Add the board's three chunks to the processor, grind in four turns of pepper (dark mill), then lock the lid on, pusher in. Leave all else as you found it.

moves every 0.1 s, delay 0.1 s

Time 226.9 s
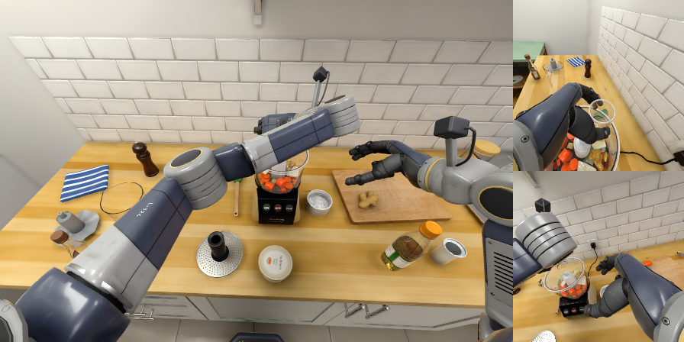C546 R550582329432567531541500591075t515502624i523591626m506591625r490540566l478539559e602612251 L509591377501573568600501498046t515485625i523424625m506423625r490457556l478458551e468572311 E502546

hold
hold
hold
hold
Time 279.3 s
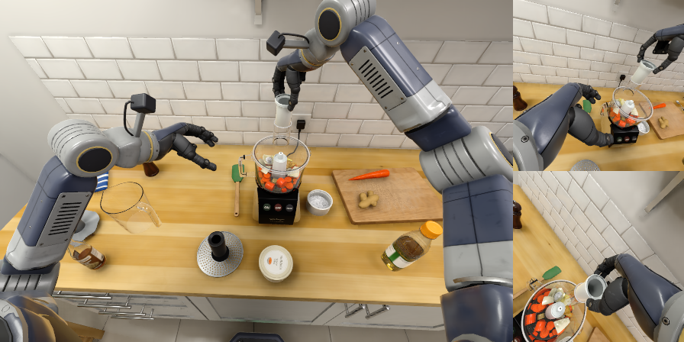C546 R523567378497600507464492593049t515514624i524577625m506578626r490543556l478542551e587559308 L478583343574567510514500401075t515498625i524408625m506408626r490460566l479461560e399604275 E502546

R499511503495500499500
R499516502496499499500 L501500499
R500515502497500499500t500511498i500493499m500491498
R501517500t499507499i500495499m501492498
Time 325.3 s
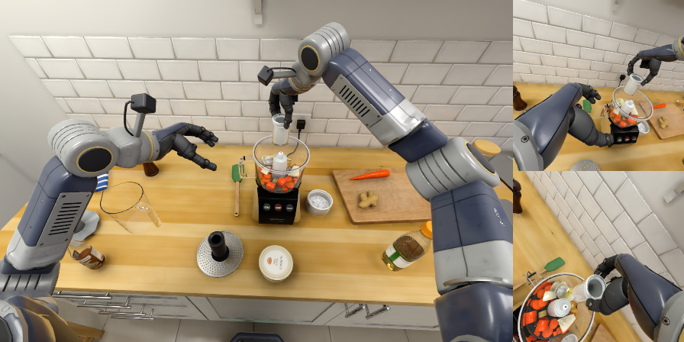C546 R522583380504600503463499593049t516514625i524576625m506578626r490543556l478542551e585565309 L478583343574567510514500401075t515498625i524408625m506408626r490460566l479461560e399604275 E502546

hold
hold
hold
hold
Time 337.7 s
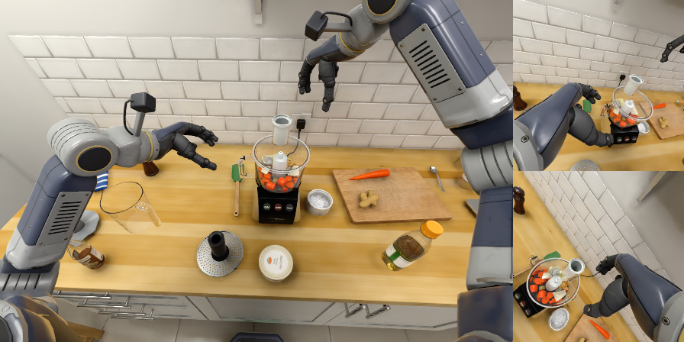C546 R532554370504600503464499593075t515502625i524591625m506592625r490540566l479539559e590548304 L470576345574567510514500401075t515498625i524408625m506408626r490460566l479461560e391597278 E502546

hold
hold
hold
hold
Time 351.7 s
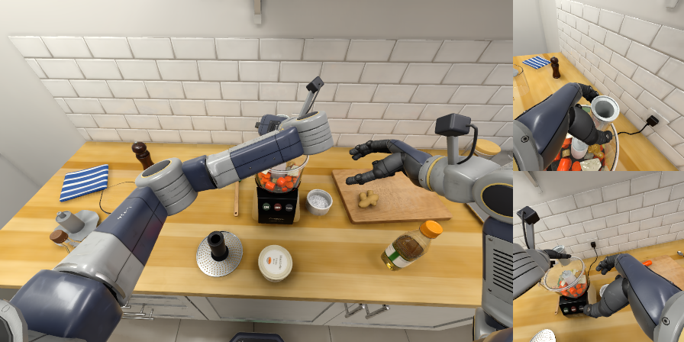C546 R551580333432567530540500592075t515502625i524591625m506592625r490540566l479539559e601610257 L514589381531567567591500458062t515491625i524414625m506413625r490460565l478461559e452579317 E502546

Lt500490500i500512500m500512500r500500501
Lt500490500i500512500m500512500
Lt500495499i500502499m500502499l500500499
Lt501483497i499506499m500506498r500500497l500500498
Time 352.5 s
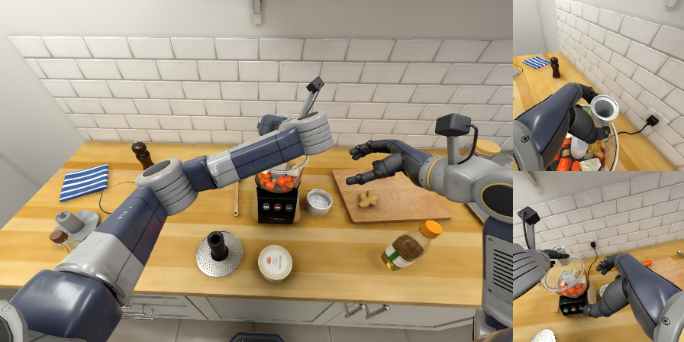C546 R550580333432567530540500592075t515502625i524591625m506592625r490540566l479539559e601610257 L514589381531568567591501458046t516483624i524422625m506422625r490460562l479461556e452579317 E502546

L500499499500505499500r500500497l501499498
L501499499501507500500t501471493i499516497r500499497l500500498
L502499499501508500500
L502499499500507499500r500499497l500500498
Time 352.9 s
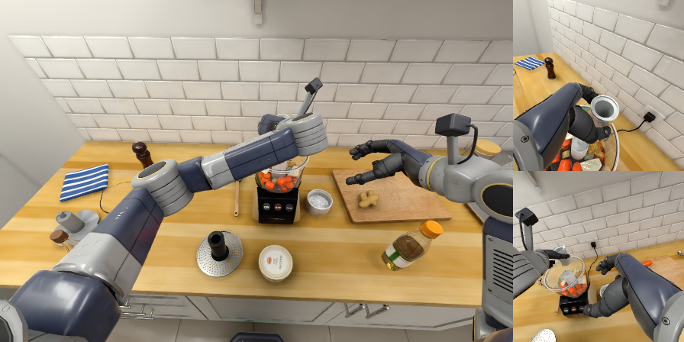C546 R551580333432567530540500592075t515502625i524591625m506592625r490540566l479539559e602610257 L515589381536567565587501451046t516484625i524423625m506423625r490460559l479460553e449580317 E502546

L502499499500506499500
L503499499500506500500
Lt499470492r500499499l500499499
hold
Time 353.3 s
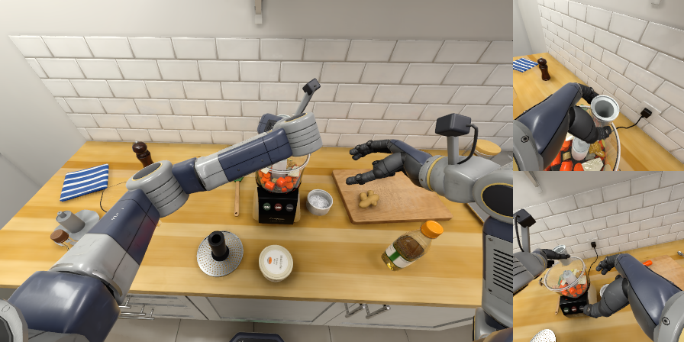C546 R551576333433567530541500591075t515502625i524591625m506592625r490540566l479539559e602607258 L516586382540567562584501446046t518484625i524423625m506423625r490459557l479460552e448577318 E502546

L503498498
Lr499498499l500499499
hold
hold
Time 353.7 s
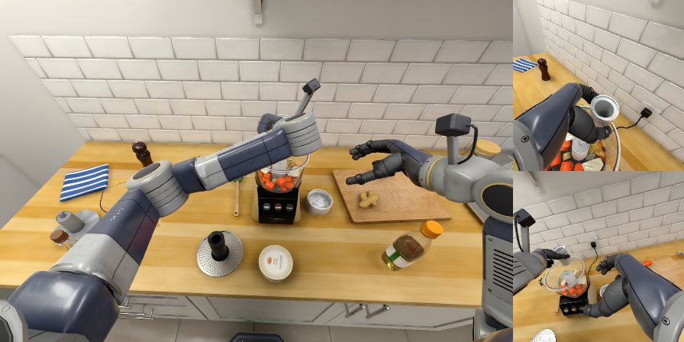C546 R551576333432567530541500591075t515502625i524591625m506592625r490540566l479539559e602607258 L516586382539568562584501446046t517484625i524423625m506423625r490457556l478458551e448577318 E502546

Lt497471492
hold
hold
hold
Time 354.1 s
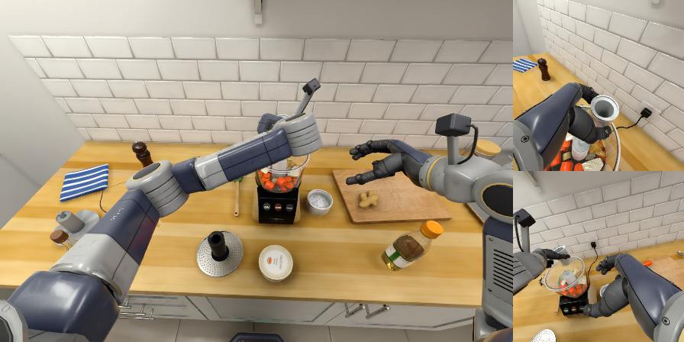C546 R551576333432567530541500591075t515502625i524591625m506592625r490540566l479539559e602607257 L516586382539568562584501446046t517484625i524423625m506423625r490457556l478458551e448577318 E502546

hold
hold
hold
hold
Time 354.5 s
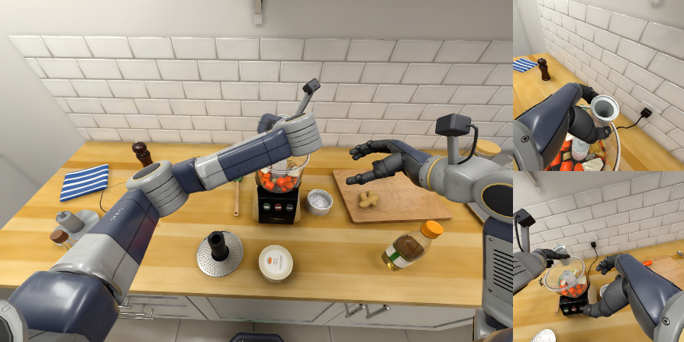C546 R551576333432567530541500591075t515502625i524591625m506592625r490540566l479539559e602607257 L516586382539568562584501446046t517484625i524423625m506423625r490457556l478458551e448577318 E502546

Lt496470492
hold
hold
hold
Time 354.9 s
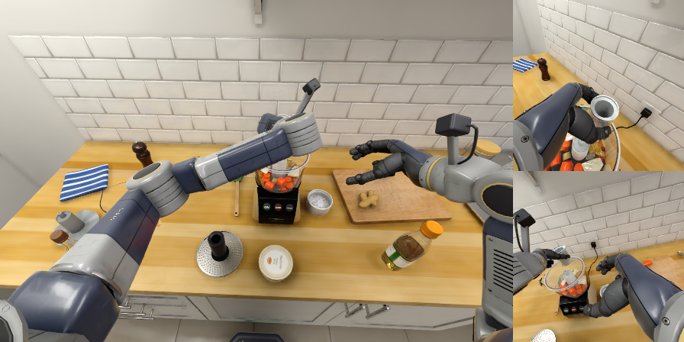C546 R551576333432567530541500591075t515502625i524591625m506592625r490540566l479539559e602607257 L516586382539568562584501446046t517484625i524423625m506423625r490457556l478458551e448577318 E502546

hold
hold
hold
hold
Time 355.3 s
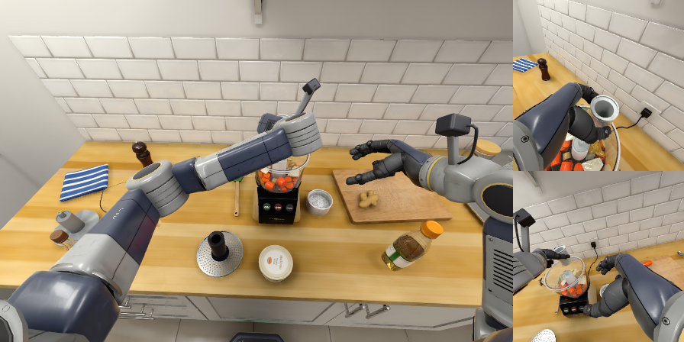C546 R551576333432567530541500591075t515502625i524591625m506592625r490540566l479539559e602607257 L516586382539568562584501446046t517484625i524423625m506423625r490457556l478458551e448577318 E502546

hold
Lt495471492m500514497
hold
hold
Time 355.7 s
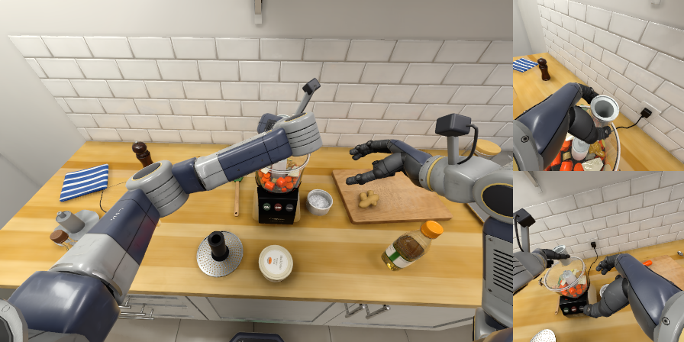C546 R551576333432567530541500591075t515502625i524591625m506592625r490540566l479539559e602607257 L516586382539567562584501446046t516484625i524423625m505423625r490457556l478458551e448577318 E502546

L503499498
hold
hold
hold
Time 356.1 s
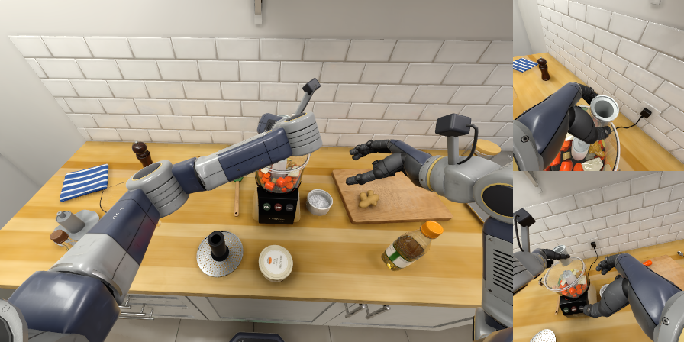C546 R551576333432567530541500591075t515502625i524591625m506592625r490540566l479539559e602607257 L516586382539567562584501446046t516484625i523423625m505423625r490457556l478458551e448577318 E502546

hold
hold
hold
Lt494471492m501514497
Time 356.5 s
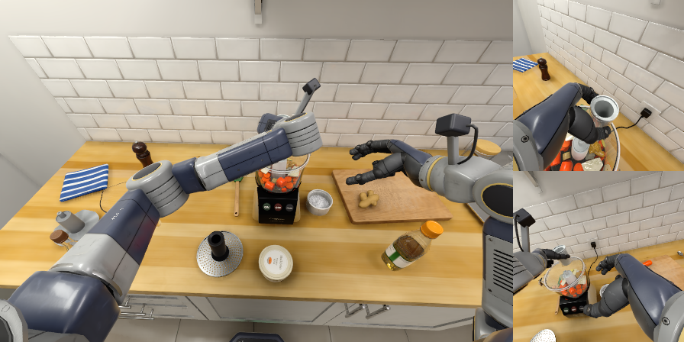C546 R551576333432567530541500591075t515502625i524591625m506592625r490540566l479539559e602607258 L516586382539567562584501446046t516484625i523423625m505423625r490457556l478458551e448577318 E502546

hold
hold
hold
hold
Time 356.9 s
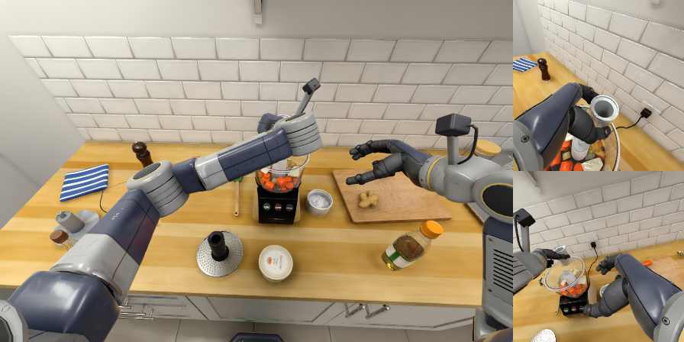C546 R551576333432567530541500591075t515502625i524591625m506592625r490540566l479539559e602607258 L516586382539567562584500446046t516484625i523423625m505423625r490457556l478458551e448577318 E502546

hold
hold
hold
hold
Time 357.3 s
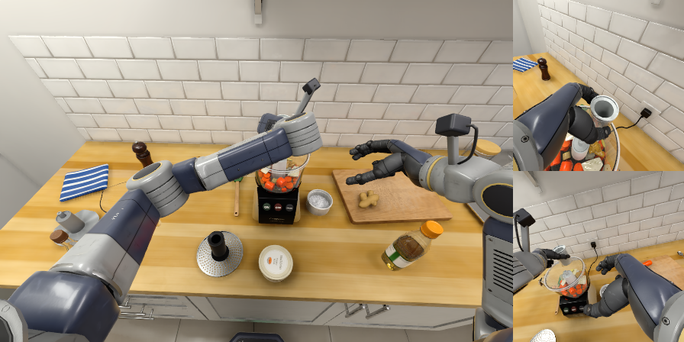C546 R551576333432567530541500591075t515502625i524591625m506592625r490540566l479539559e602607258 L516586382539567562584500446046t516484625i523423625m505423625r490457556l478458551e448577318 E502546

hold
hold
hold
hold
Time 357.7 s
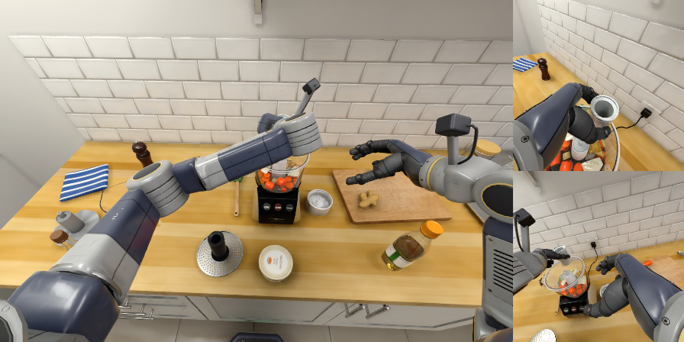C546 R551576333432567530541500591075t515502625i524591625m506592625r490540566l479539559e602607258 L516586382539567562584500446046t516484625i523423625m505423625r490457556l478458551e448577318 E502546

hold
hold
Lt493471492
hold
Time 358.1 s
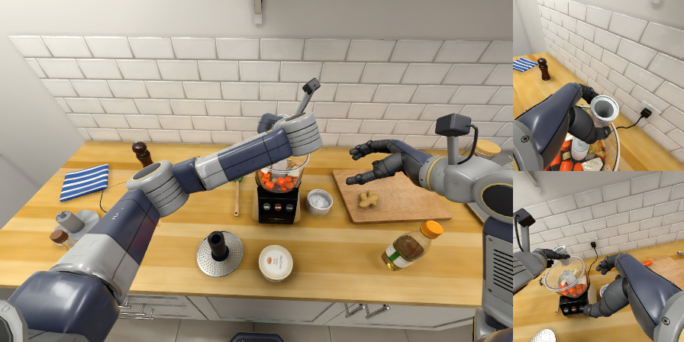C546 R551576333432567530541500591075t515502625i524591625m506592625r490540566l479539559e602607258 L516586382539567562584500446046t516484625i523423625m505423625r490457556l478458551e448577318 E502546

hold
hold
hold
hold
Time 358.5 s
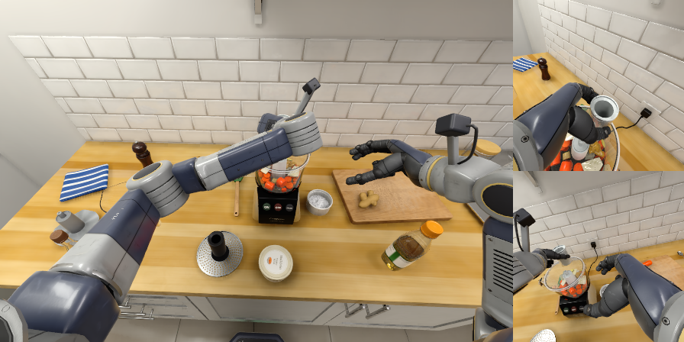C546 R551576333432567530541500591075t515502625i524591625m506592625r490540566l479539559e602607257 L516586382539567562584500446046t516484625i523423625m505423625r490457556l478458551e448577318 E502546

hold
hold
L502499498500500500500
L501499498500498500500t495478495i500511498m501511498
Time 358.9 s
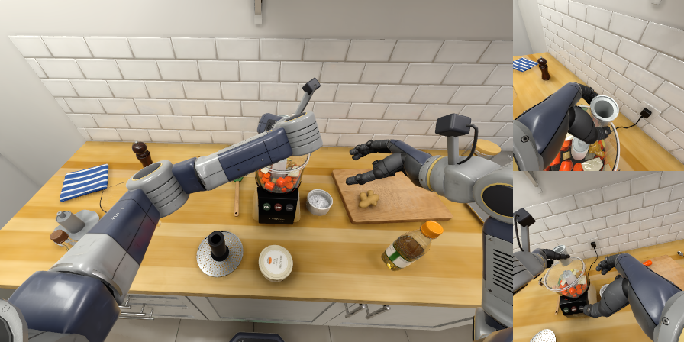C546 R551576333432567530541500591075t515502625i524591625m506592625r490540566l479539559e602607257 L516586382539567563585500447046t516484625i523423625m505423625r490457556l478458551e448577318 E502546

Lt498492499i500504500m500504500
Lt501501500i500499500m500499500
Lt501502500i499498500m500498500
Lt500503500i500497500m500498500
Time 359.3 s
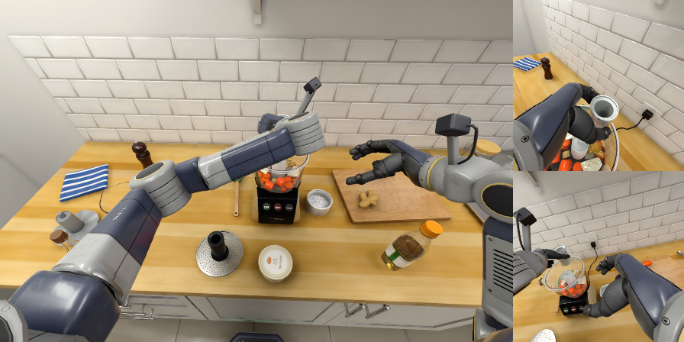C546 R551580333432567530540500592075t515502625i524591625m506592625r490540566l479539559e602610257 L515589381537568564586500449050t516486625i524420625m505420625r490457556l478458551e448580317 E502546

Lt500504500i500497500m500497500
Lt500510500i500490500m500489500r500502504l500502503
Lt500508500m501488500r500501504l500501503
Lt499505500i500496500m501494500r500502507l501502505
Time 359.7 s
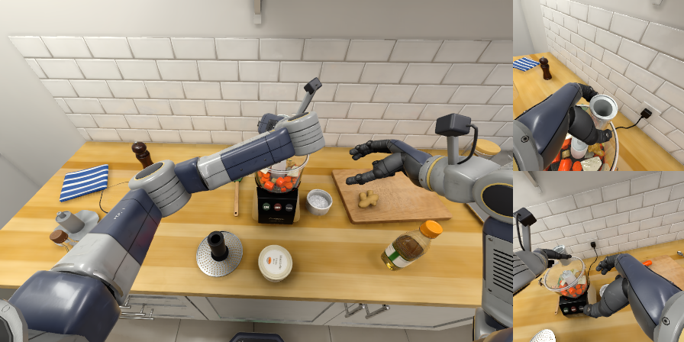C546 R551580333432567530540500592075t515502625i524591625m506592625r490540566l479539559e601610257 L515589381538567563586500448065t516493625i524413626m505412625r490458558l478459552e448580317 E502546

Lm501501500r500501504l501501503
L498498497t499504500i500497500m500499500r500500503l501502503
L495491493t500503500r500500502l501501503
L492482488m500498500r500500502e494492502
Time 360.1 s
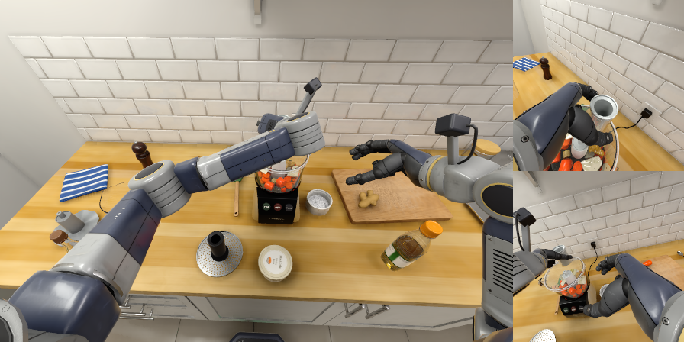C546 R551580333432567530540500592075t515502625i524591625m506592625r490540566l479539559e601610257 L515589380538568563586500448073t515497625i524409626m506409625r490459563l479461557e448580317 E502546

L490477484r500500502e492489503
L487477482500501500500l500500501
L482480480500505500500r500501501
L475486478500510500500
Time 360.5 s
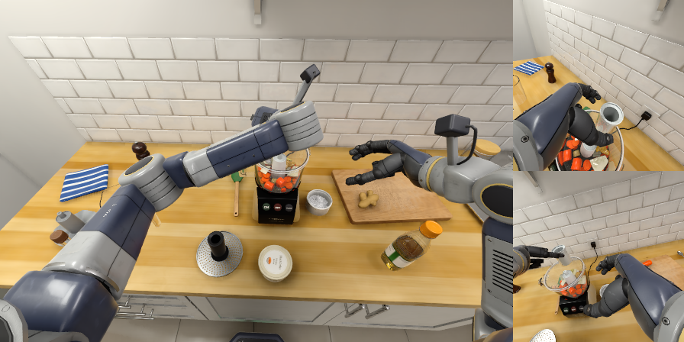C546 R550582329432567530541500591075t515502625i524591625m506592625r490540566l479539559e600613253 L510582370539567563584500446075t515498625i523408626m506408625r490459565l479461559e444579314 E502546

L462494475500519500500e442516488
L451501470499527500500e421524475
L445504467499531499500e415531457
L445504466500533500500e422535442
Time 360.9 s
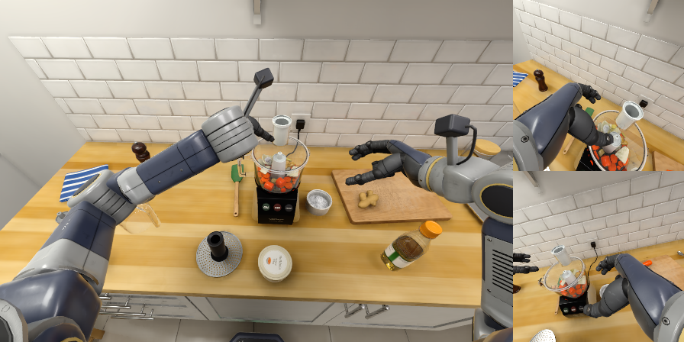C546 R550582329432567530541500591075t515502625i524591625m506592625r490540566l479539559e600613253 L493580358557568547564500423076t515498625i523408626m506408625r490460566l479461559e420585309 E502546

L449503467500532500500e437533434
L455503470500529500500e455528436
L466501477500523499500e472519450
L476501484500516499500
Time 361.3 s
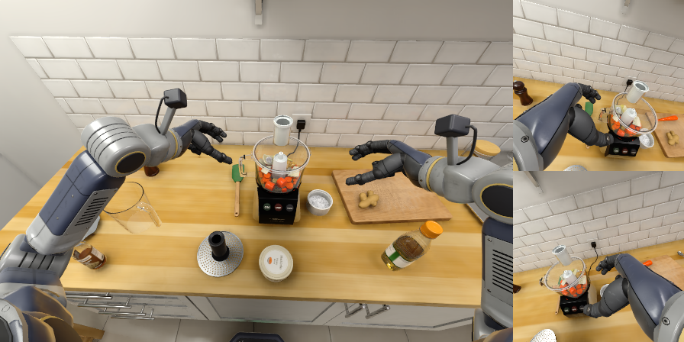C546 R559583331432567530541500591075t515502625i524591625m506592625r490540566l479539559e610614255 L483583346572568518524500403076t515498625i523408626m506408625r490460566l479461559e402600285 E502546

L487500492500508500500
hold
hold
hold
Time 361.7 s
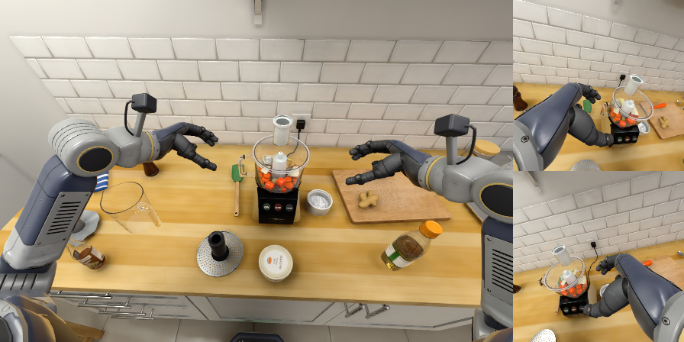C546 R559583331432567530541500591075t515502625i524591625m506592625r490540566l479539559e610614255 L478583343573567510514500401076t515498625i523408626m506408625r490460566l479461559e398603276 E502546

hold
hold
hold
hold
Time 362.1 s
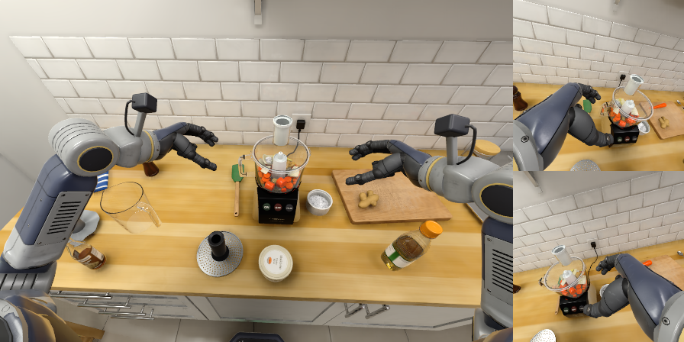C546 R550582329432567530541500591075t515502625i524591625m506592625r490540566l479539559e601613253 L469582341573567510514500401076t515498625i523408626m506408625r490460566l479461559e389602274 E502546

hold
hold
hold
hold
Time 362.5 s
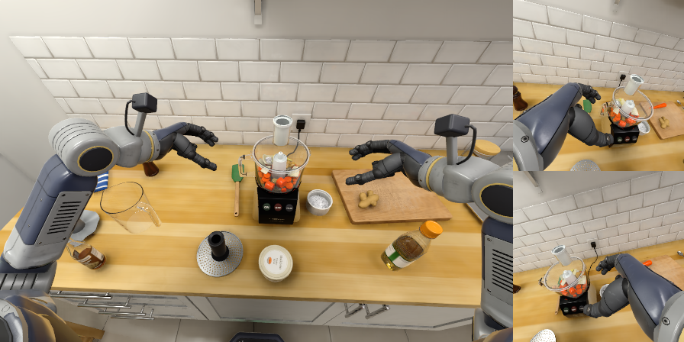C546 R550582329432567530541500591075t515502625i524591625m506592625r490540566l479539559e601613253 L469582341573567510514500401076t515498625i523408626m506408625r490460566l479461559e389602274 E502546

hold
hold
hold
hold
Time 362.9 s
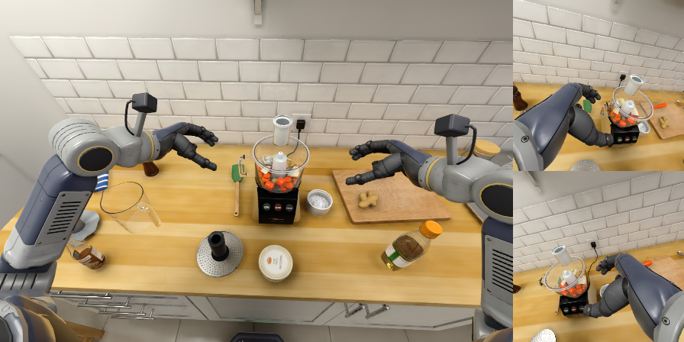C546 R559583331432567530541500591075t515502625i524591625m506592625r490540566l479539559e610614255 L478583343573567510514500401076t515498625i523408626m506408625r490460566l479461559e398603276 E502546

hold
hold
hold
hold
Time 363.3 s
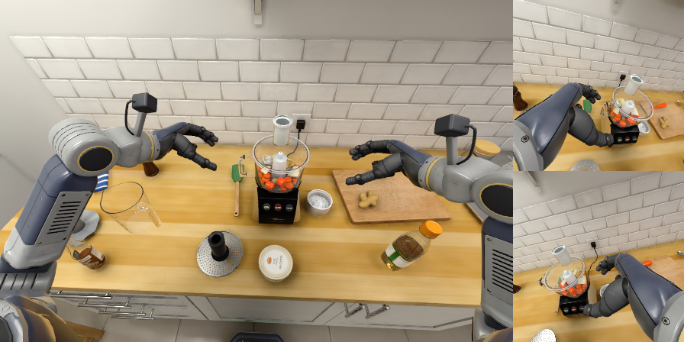C546 R550582329432567530541500591075t515502625i524591625m506592625r490540566l479539559e601613253 L469582341573567510514500401076t515498625i523408626m506408625r490460566l479461559e389602274 E502546

hold
hold
hold
hold
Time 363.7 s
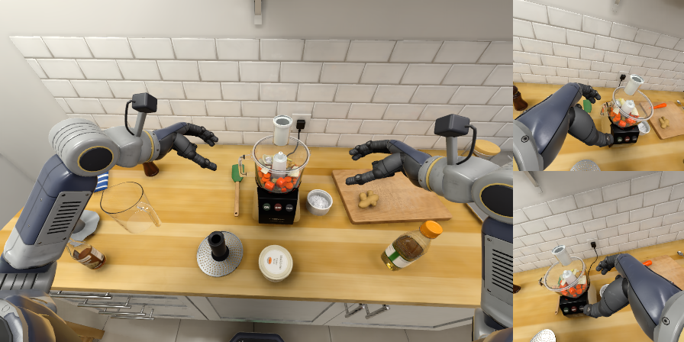C546 R550582329432567530541500591075t515502625i524591625m506592625r490540566l479539559e601613253 L469582341573567510514500401076t515498625i523408626m506408625r490460566l479461559e389602274 E502546

hold
hold
hold
hold
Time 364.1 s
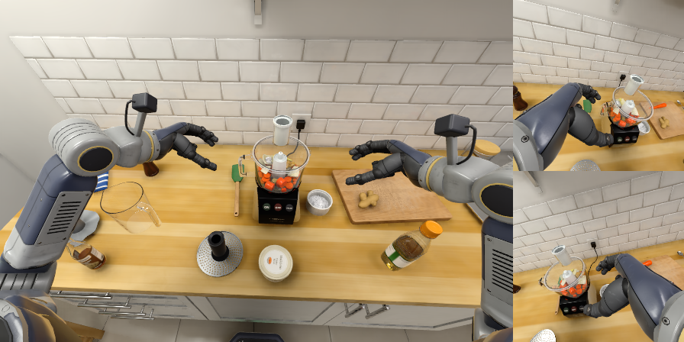C546 R550582329432567530541500591075t515502625i524591625m506592625r490540566l479539559e601613253 L469582341573567510514500401076t515498625i523408626m506408625r490460566l479461559e389602274 E502546

hold
hold
hold
hold
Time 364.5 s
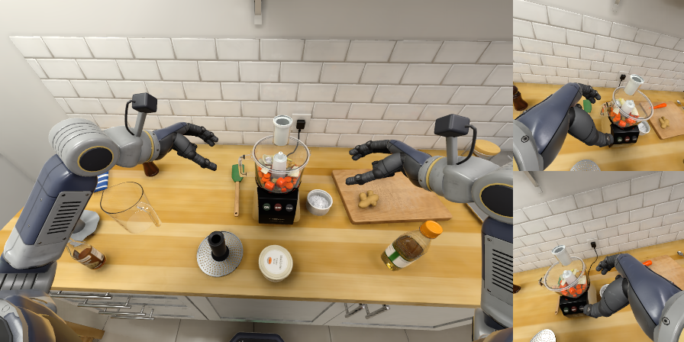C546 R550582329432567530541500591075t515502625i524591625m506592625r490540566l479539559e601613253 L469582341573567510514500401076t515498625i523408626m506408625r490460566l479461559e389602274 E502546

hold
hold
hold
hold
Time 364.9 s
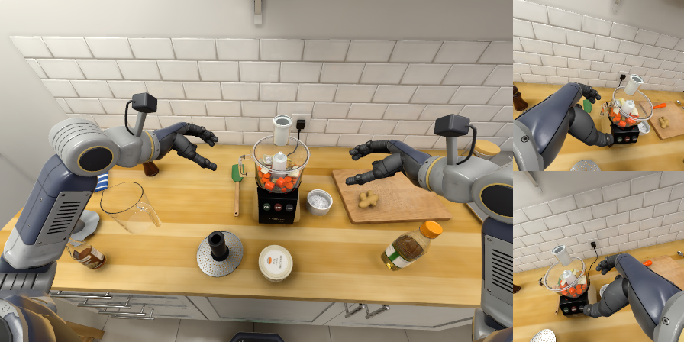C546 R550582329432567530541500591075t515502625i524591625m506592625r490540566l479539559e601613253 L469582341573567510514500401076t515498625i523408626m506408625r490460566l479461559e389602274 E502546

hold
hold
hold
hold
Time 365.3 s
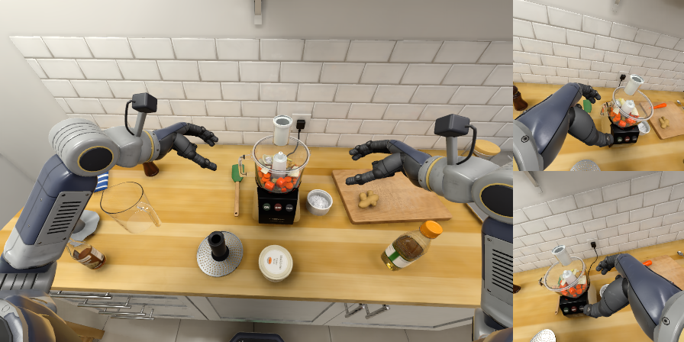C546 R550582329432567530541500591075t515502625i524591625m506592625r490540566l479539559e601613253 L469582341573567510514500401076t515498625i523408626m506408625r490460566l479461559e389602274 E502546

hold
hold
hold
hold
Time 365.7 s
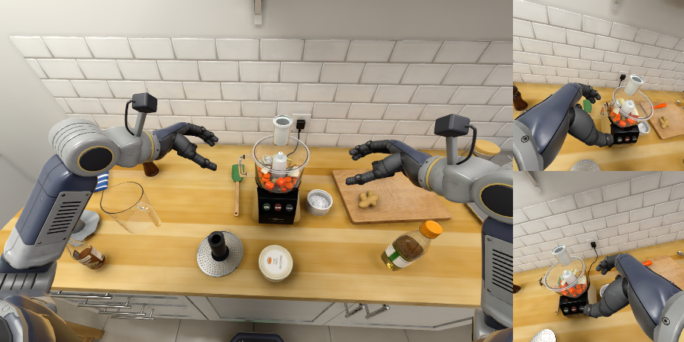C546 R550582329432567530541500591075t515502625i524591625m506592625r490540566l479539559e601613253 L469582341573567510514500401076t515498625i523408626m506408625r490460566l479461559e389602274 E502546

done
